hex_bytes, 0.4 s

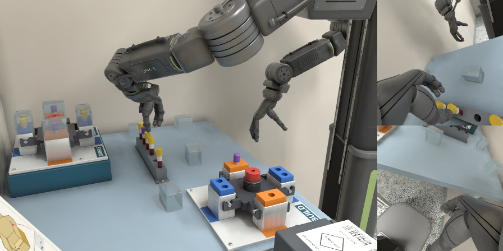R 271 449 1083, 39 90 -22, -92 39 0, 81, tips 13 -10 103, 18 89 104, 3 90 105, -11 90 102, -24 88 86. L -98 343 888, 1 100 1, -41 1 -91, 32, tips 13 -17 104, 20 -61 105, 5 -62 105, -8 -34 55, -18 -33 50. Base. Camera 1287, 0 36 93, 100 0 0

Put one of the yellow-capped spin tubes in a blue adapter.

8017FB8018008008000008008008008008008008008008008008008008008008007E47FD83B7EB80E8059A4800800800800800800800800800800800800800800800800800800
